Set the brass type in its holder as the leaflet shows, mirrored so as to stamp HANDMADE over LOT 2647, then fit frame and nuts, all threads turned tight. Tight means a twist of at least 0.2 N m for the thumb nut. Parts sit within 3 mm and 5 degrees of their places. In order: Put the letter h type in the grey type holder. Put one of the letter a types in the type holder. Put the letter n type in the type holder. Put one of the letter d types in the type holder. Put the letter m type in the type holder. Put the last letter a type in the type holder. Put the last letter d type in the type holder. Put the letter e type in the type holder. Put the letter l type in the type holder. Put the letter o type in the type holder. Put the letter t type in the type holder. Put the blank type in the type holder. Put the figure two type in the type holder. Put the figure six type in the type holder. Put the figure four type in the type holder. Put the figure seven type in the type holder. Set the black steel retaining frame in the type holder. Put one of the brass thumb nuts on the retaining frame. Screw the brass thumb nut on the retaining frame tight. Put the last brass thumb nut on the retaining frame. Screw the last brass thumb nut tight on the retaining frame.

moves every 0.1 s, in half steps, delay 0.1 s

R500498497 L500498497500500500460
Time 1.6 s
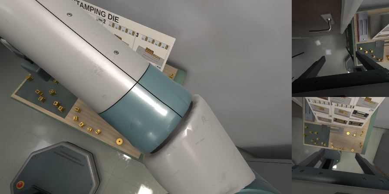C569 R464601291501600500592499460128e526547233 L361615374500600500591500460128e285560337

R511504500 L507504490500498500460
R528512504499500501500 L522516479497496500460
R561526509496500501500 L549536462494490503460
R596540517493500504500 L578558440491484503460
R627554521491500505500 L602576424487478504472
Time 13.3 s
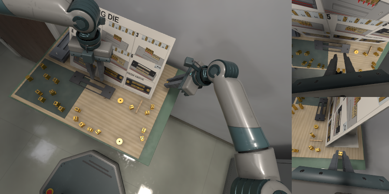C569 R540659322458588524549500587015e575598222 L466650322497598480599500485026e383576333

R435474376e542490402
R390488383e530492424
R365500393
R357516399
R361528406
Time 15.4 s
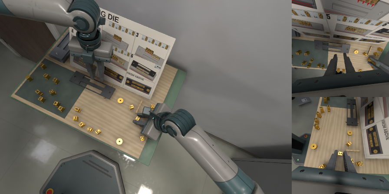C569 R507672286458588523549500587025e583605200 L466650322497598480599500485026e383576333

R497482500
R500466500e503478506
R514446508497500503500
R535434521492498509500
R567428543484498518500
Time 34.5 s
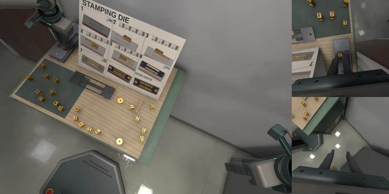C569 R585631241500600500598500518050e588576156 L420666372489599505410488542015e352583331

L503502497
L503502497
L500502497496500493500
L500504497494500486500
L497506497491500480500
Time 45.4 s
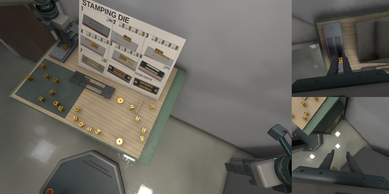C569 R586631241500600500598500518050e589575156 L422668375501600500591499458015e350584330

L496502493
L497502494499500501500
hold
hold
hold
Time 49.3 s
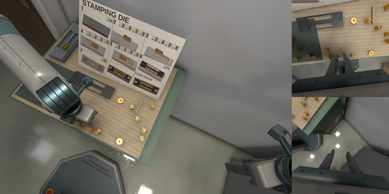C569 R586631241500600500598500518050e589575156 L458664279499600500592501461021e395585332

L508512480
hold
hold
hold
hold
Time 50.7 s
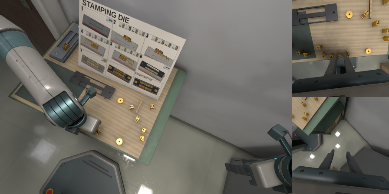C569 R586631241500600500598500518050e589575156 L459667275500600500593500463025e396588331

L496526499
L497524500
L497518500
hold
L499504499500500500475
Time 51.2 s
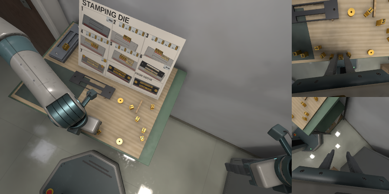C569 R586631241500600500598500518050e589575156 L459672275500600500593500464025e396591331

hold
hold
hold
L497498497
L497486497
L497472497
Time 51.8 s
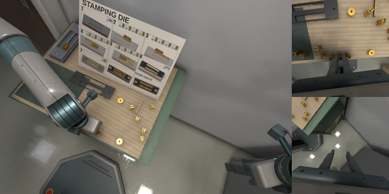C569 R586631241500600500598500518050e589575156 L459672275500600500593500464015e397592331

L497456500
L497444503
L488440519e476448508
L477442542500502497500
L460448581
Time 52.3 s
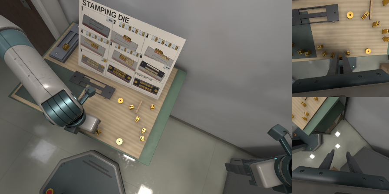C569 R586631241500600500598500518050e588575156 L458663277500600500593500464015e393584332

L446456614498502496500
L434464641498502496500
L426474655498502496500
L425484662500502494500
L423490664500502494500
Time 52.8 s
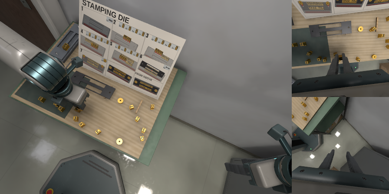C569 R585631241500600500598500518050e589575156 L447656301503600498593497462015e364579333

L422496665500502494500e379500477
L422498665500504494500e397500475
L428498668e419500479
L434500671500504494500e444506483
L445500673e470508491
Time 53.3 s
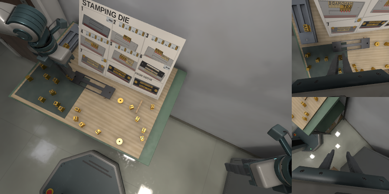C569 R585631241500600500598500518050e589576156 L433655334507600497592493461015e343579328

L452504674500502494500e494510497
L460508671500502494500e519512506
L466512665e534514510
L473518637501502496500e544518514
L481520603e539514511
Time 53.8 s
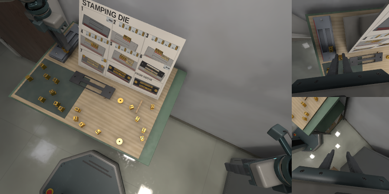C569 R585631241500600500598500518050e588575156 L425657368510599494591488459015e345582329

L488516560e529514508
L494508530e521508506
hold
hold
hold
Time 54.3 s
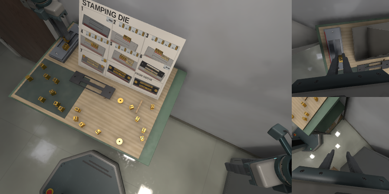C569 R585631241500600500598500518050e588575156 L423659378511599495590488459015e348583330

hold
hold
hold
L500510497
L500520497
L501528499
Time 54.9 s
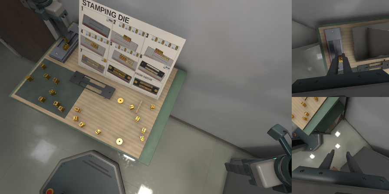C569 R585631241500600500598500518050e588575156 L423660378511599495590488459015e348584330

L500528500
L500524500
L499518499
L496512499
hold
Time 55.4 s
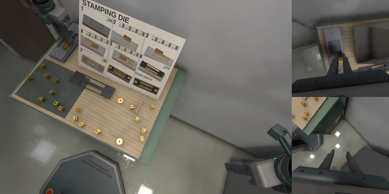C569 R585631241500600500598500518050e588575156 L423666378511599495590488459015e349586330

L494502500
L494500500
L496502499503500506500
L499504499506500514500
L500506497508500518500
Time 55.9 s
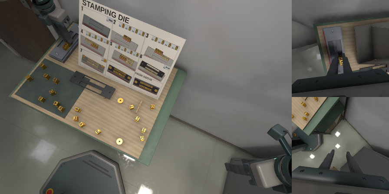C569 R585631241500600500598500518050e588575156 L423666378511599495590488459015e349586330

L501506496508500518500
L500504492
L497502489504500507500
L495502490
L497502494
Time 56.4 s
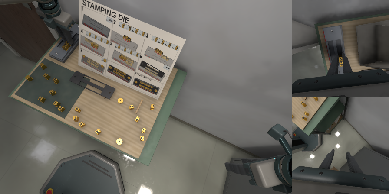C569 R586631241500600500598500518050e589575156 L423668378500600500591500458015e352585331

hold
hold
hold
L498500496499502499510
L498500496499502499506
hold
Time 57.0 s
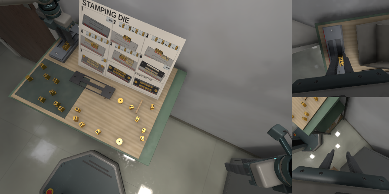C569 R585631241500600500598500518050e588575156 L423668377500600500591500458025e352586331

hold
hold
L499496499
L499488499
L497472497
L494462489500494500504
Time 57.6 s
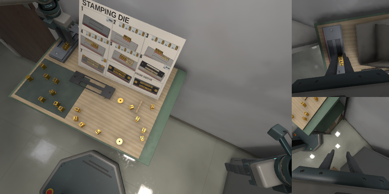C569 R585631241500600500598500518050e588575156 L423667377500600500591500458021e352585331

L492460473500482500500e487476499
L486466448500464500500
L477472416500442500500
L471476391500424500500
L467484371499412499500
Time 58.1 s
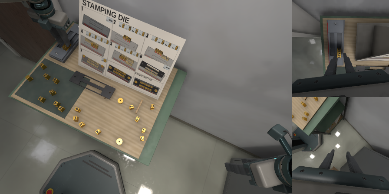C569 R586631241500600500598500518050e588576156 L421661369500600501598500478025e347581329

L467488362497406500500e437490477
L470494360497406500500
L475498356497416500500
L480504355497432500500
L481510356497454500500
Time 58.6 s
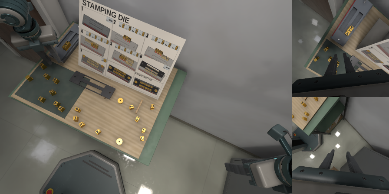C569 R585631241500600500598500518050e589576156 L415659339500600501591500541025e332580324

L483518360497474500500
L483528375e489514495
L488534399
L492530430
L494520459
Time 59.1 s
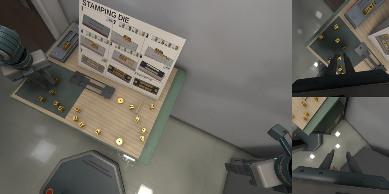C569 R585631241500600500598500518050e589575156 L413664318500600501586500551025e329582323

hold
L498502493
hold
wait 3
L500508500
L501520501
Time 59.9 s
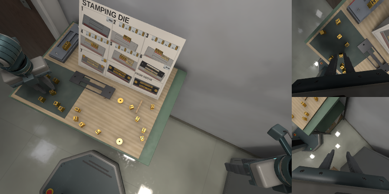C569 R585631241500600500598500518050e588575156 L412666315500600500586500551025e329584323

L501528501
L500530500
L497526500
L497518500
L499512499
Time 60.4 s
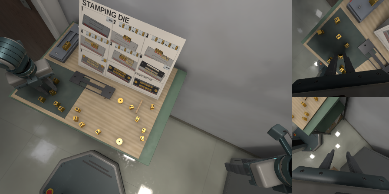C569 R585631241500600500598500518050e589575156 L413671315500600500586500551025e330587323

L499506499501500499475
hold
hold
hold
L499496499
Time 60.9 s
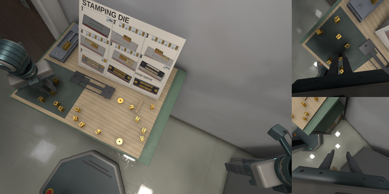C569 R585631241500600500598500518050e589575156 L413672315500600500586500551015e330587323

L499486499
L499472499
L499456499
L499446501500502500500
L501442517500508500500
L506442538501516499500
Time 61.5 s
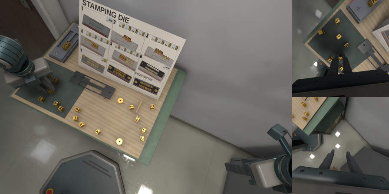C569 R585631241500600500598500518050e589575156 L413666315500600500586499551015e329584323

Re500498506 L509448572500530497500e501468501
L516454603501544496500e510472504
L521464627503554494500e513480507
L523474639504558493500e523492511
L525484646503560491500e529494513
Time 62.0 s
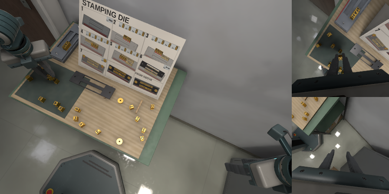C569 R585631241500600500598500518050e588575156 L415657329502600500595498532015e330579323

L523492648503562491500
L525498649503562491500
L525502649503562491500
L523508645503562491500
L522514638503558491500
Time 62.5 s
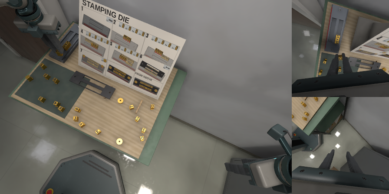C569 R585631241500600500598500518050e588575156 L421655359508600498599492491015e338579326

L518520613501548493500e577518523
L514522584503536494500
L507518551503522497500
hold
hold
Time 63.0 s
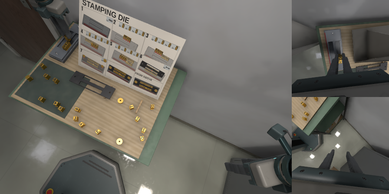C569 R585631241500600500598500518050e588575156 L425659381511599494591488460015e351583331

hold
hold
hold
hold
L499510499
L497520497500502500500
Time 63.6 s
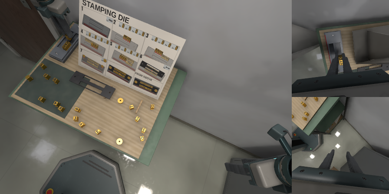C569 R585631241500600500598500518050e588575156 L425660381511599495590488459015e351583331

L497528497
L499530499
L499524499
L499518499
L496510499
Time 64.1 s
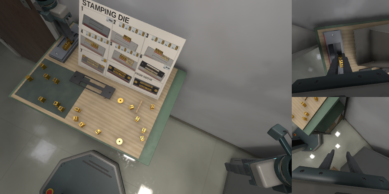C569 R585631241500600500598500518050e588575156 L425665381511599495590488458015e352586331

L494506500
hold
L494500500
L496502499503500506500
L497504497507500512500
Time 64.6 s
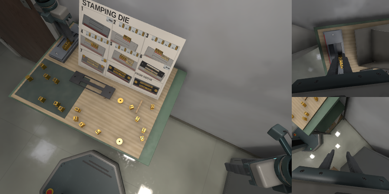C569 R585631241500600500598500518050e588575156 L424666382511599495590488458015e352587331

L500506497509500517500
L498506496509500520500
L498504493
L497504492
L497502492
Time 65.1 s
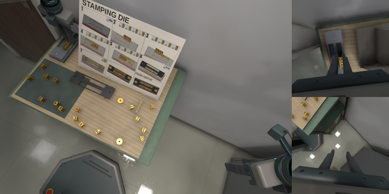C569 R586631241500600500598500518050e588575156 L424668381500600500591499458015e355586331

hold
hold
hold
L499498499500500500500
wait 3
L499498499500500500510
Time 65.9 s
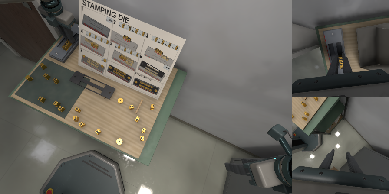C569 R585631241500600500598500518050e588575156 L424668381500600501591500458015e355586331

L497498497500500500506
L498498496
L498500496
hold
hold
L499496499
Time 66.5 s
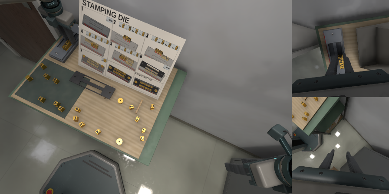C569 R585631241500600500598500518050e588575156 L424668380500600500591500458021e355586331

L499484499
L497468497500500500505
L488460483
L478462465
L461468433
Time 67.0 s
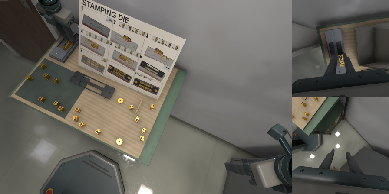C569 R586631241500600500598500518050e588575156 L423663378500600501591500458026e352583331

L446474403e414484477
L449478373e409486472
L464484351e420490472
L499490343497510500500e456494483
L534494343497524500500e496498499
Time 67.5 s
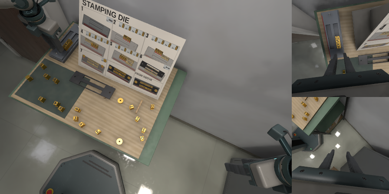C569 R585631241500600500598500518050e588575156 L416659355500600502590500457026e336581326

L564498346497548500500e537498513
L581500352497572500500e562500522
L588500353497590500500e584500527
L590498354497600500500e599502529
L590498354497606500500e613502529
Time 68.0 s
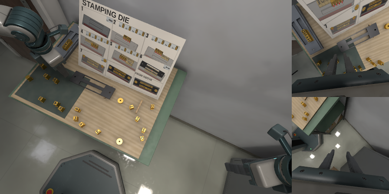C569 R586631241500600500598500518050e589575156 L431659326500600501562501421026e347580329

L591498355497608500500e625502524
L591500355499608499500e638504519
L590500357500608500500e648500515
L590502357500608500500
L590504357499608499500
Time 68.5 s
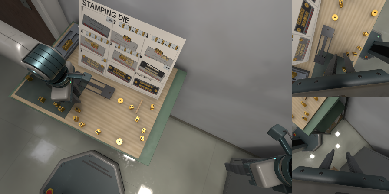C569 R586631241500600500598500518050e588575156 L450659298500600501492501400026e374580334

L587512360499606499500
L583520364499602499500
L570530384499586499500
L554536408499568499500
L533528441499542499500
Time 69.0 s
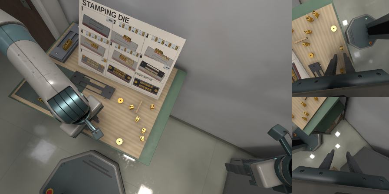C569 R586631241500600500598500518050e588575156 L466664274500600501433500426026e404584330

L516516468
hold
hold
L499500499500502500500
hold
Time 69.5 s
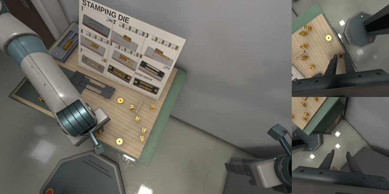C569 R585631241500600500598500518050e588575156 L468666270500600500426500432026e408586329

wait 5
L497498500
hold
hold
L496508499500498500500
L496518499500496500500
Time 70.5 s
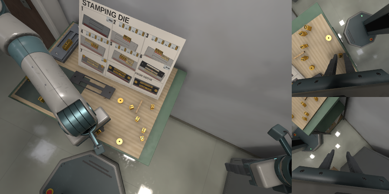C569 R586631241500600500598500518050e588575156 L468666270500600500426500433026e408586329

L496528499
L496530499
L496526499
L499518499
L499510499
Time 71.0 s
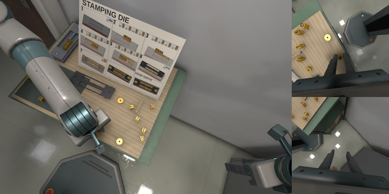C569 R586631241500600500598500518050e588575156 L468671270500600500427500431026e408589328

L499504499501500499474
hold
hold
hold
L497498500
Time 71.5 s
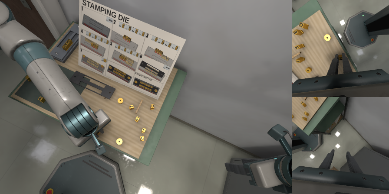C569 R586631241500600500598500518050e588575156 L468672270500600501427501431015e408590328

L497486500
L497472500
L497456500e501464501
L496444502500498500500
L488440516499490501500
L476442540499478501500
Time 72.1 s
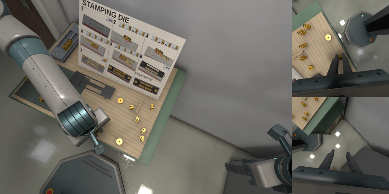C569 R586631241500600500598500518050e588575156 L468667270500600501427501431015e408586329

L457448578496460502500
L439454612496444502500
L424464640496430502500
L416474651496422502500
L413484657496420502500e343490504
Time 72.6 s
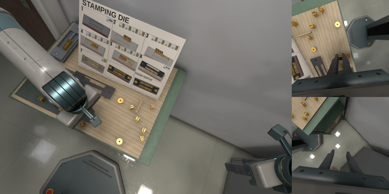C569 R586631241500600500598500518050e588575156 L460657286499600498449498414015e389579333

L411492660496418502500e348494495
L409496662496418502500e361494488
L409498662496418502500
L408498663497418500500
L408498663497418500500
